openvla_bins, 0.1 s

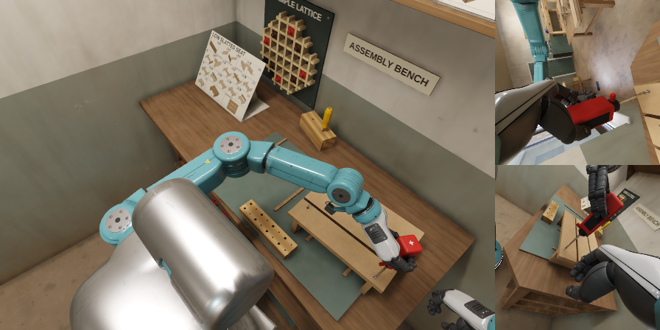R 459 362 682, 0 64 77, -28 -74 62, 17, tips 15 30 124, 24 63 125, 7 63 125. L 370 205 686, 79 34 51, -7 -79 62, 36, tips 14 -21 124, 23 -72 126, 6 -71 125. Base. Camera 959, 0 -64 -77

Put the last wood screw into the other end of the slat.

128 128 128 128 128 128 48 128 128 128 128 128 128 128 128 128 128 128 128 128 128 128 54 128 128 128 128 128 128 128 128 128 128 128 128
